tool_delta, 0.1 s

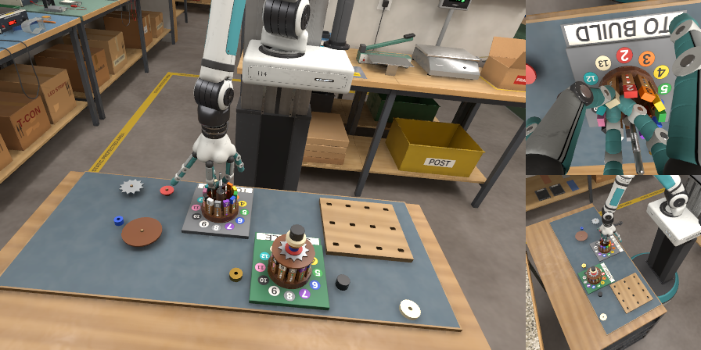R -82 548 677, 0 100 0, 46 0 -89, 6, tips 0 -10 146, 89 -29 145, 6 9 147, -7 9 146, -100 -33 140. Base. Camera 639, 5 60 80, 100 -8 0

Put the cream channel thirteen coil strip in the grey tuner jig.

R500500504500500500494t500510494i500500500m495491495r505492495l500500500 B500500500
